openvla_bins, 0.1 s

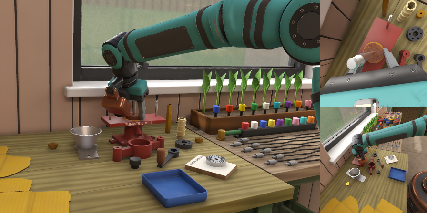R -85 23 1106, 11 79 60, 92 15 -36, 55. Camera 372, 7 -97 -23

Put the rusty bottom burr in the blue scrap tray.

128 128 127 128 128 128 99
